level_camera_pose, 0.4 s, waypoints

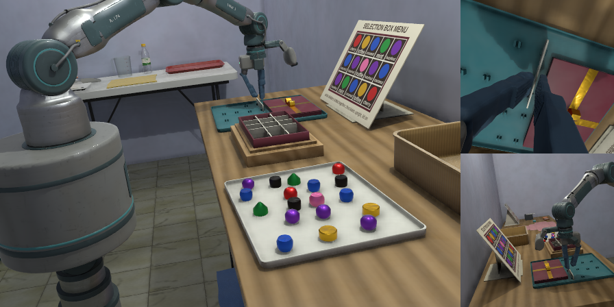R 70 327 1503, 0 100 0, 99 0 10, 8. Base. Camera 376, -4 33 94, 99 11 0
R518582626500600500599500510008 B500500500

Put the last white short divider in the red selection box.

R517590626500600501599500511009
